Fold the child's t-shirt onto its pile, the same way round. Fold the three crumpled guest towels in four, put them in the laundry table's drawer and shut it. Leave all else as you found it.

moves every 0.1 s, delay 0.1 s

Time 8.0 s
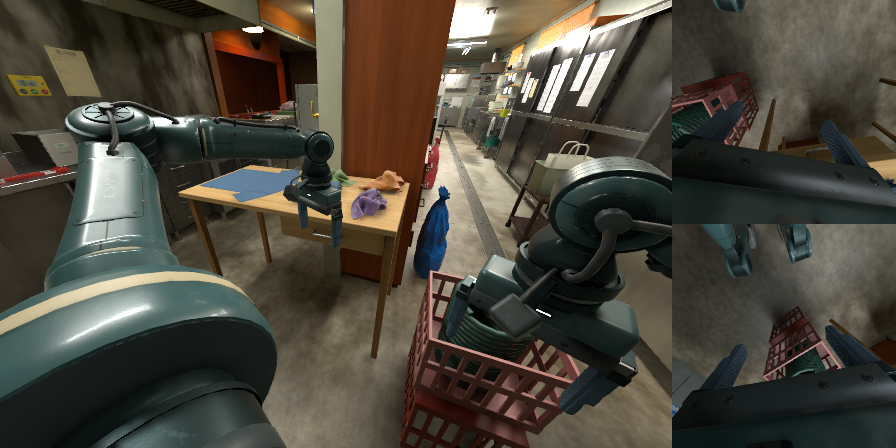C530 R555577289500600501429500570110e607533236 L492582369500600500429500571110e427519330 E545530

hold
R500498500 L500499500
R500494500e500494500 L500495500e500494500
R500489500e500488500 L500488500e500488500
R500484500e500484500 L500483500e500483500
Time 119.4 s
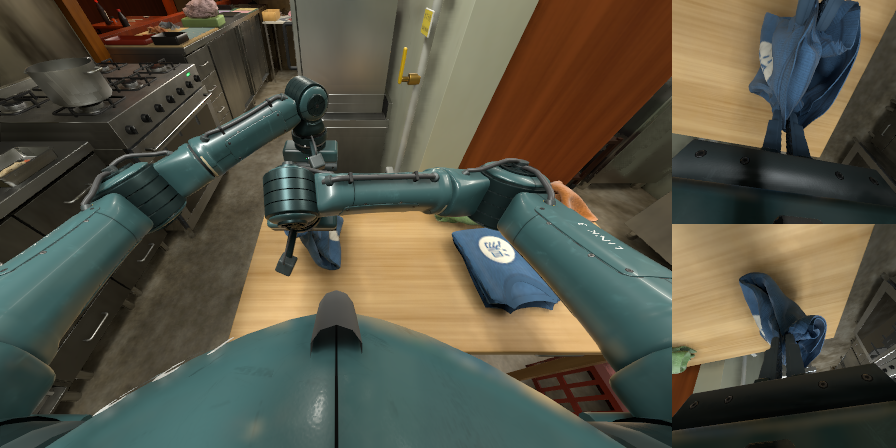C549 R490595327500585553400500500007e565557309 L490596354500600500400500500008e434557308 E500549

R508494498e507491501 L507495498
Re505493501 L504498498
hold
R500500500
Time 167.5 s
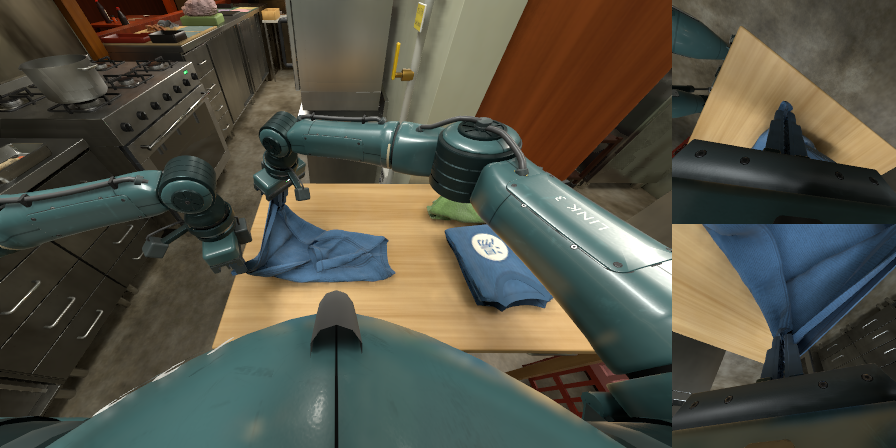C549 R464606355476594523439503421004e544546309 L452609307500600500463500593003e383555277 E500549

R488508498504495502500 L492508496500506500500
R488509498504494502500 L492508496500507500500
R487510498504494502500 L492508496500507500500
R487510499503495503500 L492509495500506500500
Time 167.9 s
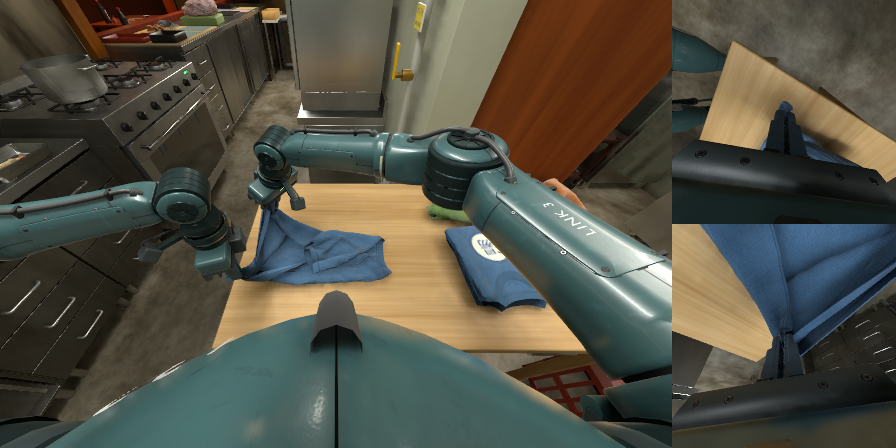C549 R459610354471592526445506416004e542549308 L449612305500600500472500596003e381555273 E500549

R487509498504495502500e493504498 L492509495500506500500
R488510498504495502500e494503498 L493509496500506500500
R487510498504496502500 L493509497499506500500
R488511498504496501500 L493509497499506500500
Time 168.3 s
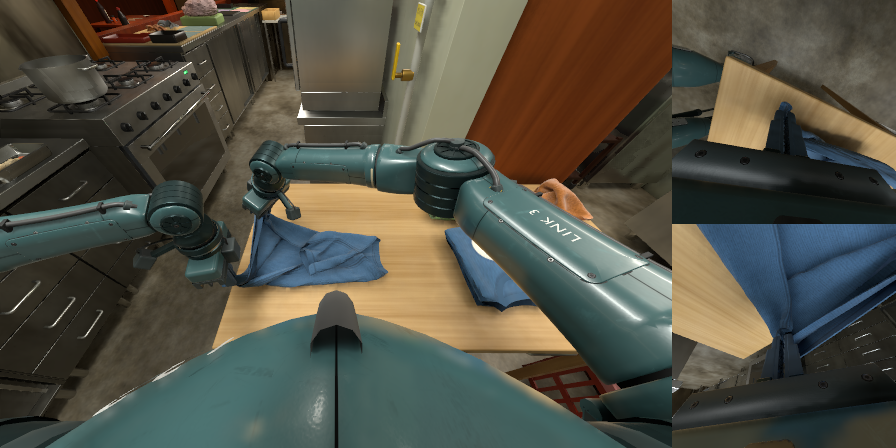C549 R453614353466590528451509413004e539552307 L446616303500600500481500598003e379556270 E500549

R488510498504496501500 L494509497500506500500
R489511498504497501500 L494509496500506500500
R489511498504497502500 L494508496500506500500
R489510498504497502500 L494508497500506500500
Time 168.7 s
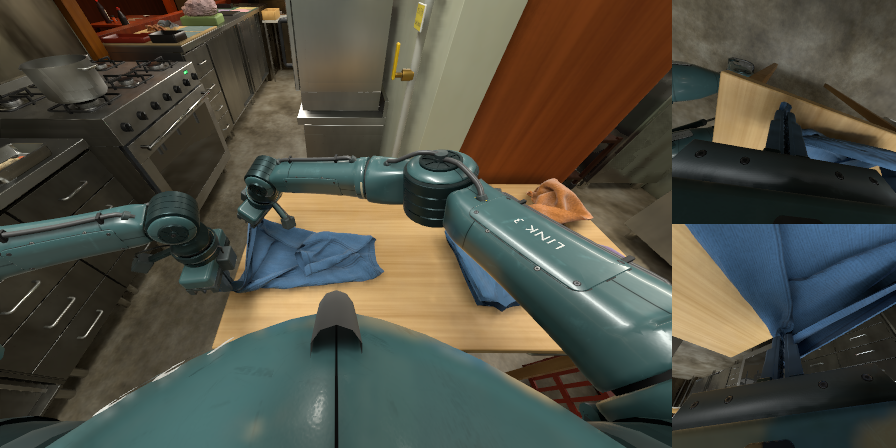C549 R448619352463587532456513411004e536555306 L443620302500600500489500599003e377556267 E500549

R490510498503497501500 L495508498500505500500
R491510499503497501500 L495507498500504500500
R492509498503497501500 L496506498499504500500
R492507499503498501500 L497506498499504500500
